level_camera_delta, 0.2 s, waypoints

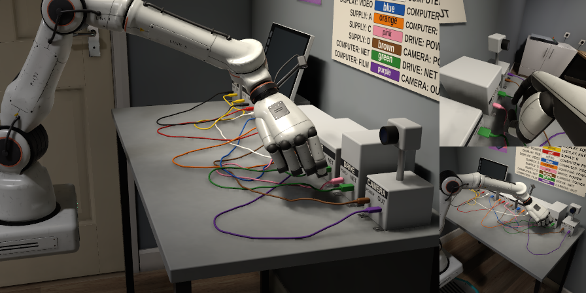R 204 471 1256, 40 91 8, 20 0 -98, 4, tips 25 48 155, 26 86 157, 9 62 105, -14 57 94, -31 55 85. Base. Camera 1327, 0 31 95, 100 1 0

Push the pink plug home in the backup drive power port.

R511505497499500499500t500500500i500499500m500500500r500500500l501500499 B500500500
